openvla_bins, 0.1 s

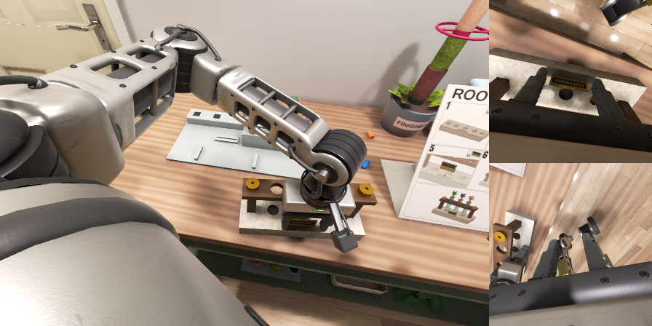R 319 101 247, 0 65 76, 51 65 -56, 36. L 124 126 453, 1 64 77, -100 -5 5, 69. Base. Head 40 49. Camera 483, 0 -66 -76

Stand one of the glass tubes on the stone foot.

128 128 128 128 128 128 84 128 127 118 128 126 128 98 128 128 128 128 128
